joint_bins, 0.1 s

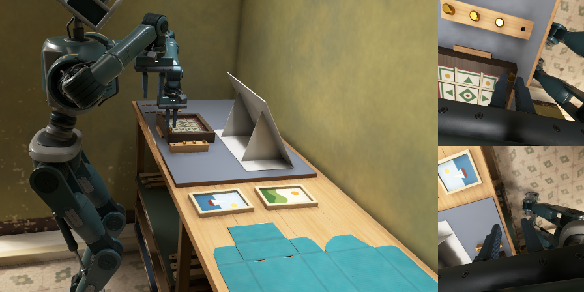R joints 140 75 -100 121 -56 115 -45, 290 -319 1187, -1 1 -100, -99 -14 0, 35. L joints 102 21 -105 112 -83 76 9, 368 29 961, 0 0 -100, -98 -17 0, 15. Torso joints 408. Base. Camera 277 -1673 1590, 16 91 -38, 99 -13 8

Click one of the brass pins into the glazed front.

128 128 128 128 128 128 128 80 128 128 128 128 128 128 128 0 128 128 128 128
